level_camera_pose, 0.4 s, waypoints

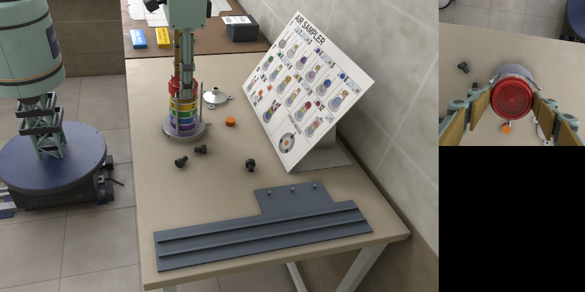R -63 467 776, -1 100 1, -24 -1 97, 77. Base. Camera 632, 4 66 75, 100 -7 0
R484617444499600501476499597077 B500500500

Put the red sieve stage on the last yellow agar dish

R484619445500600500476500597072 B499500500
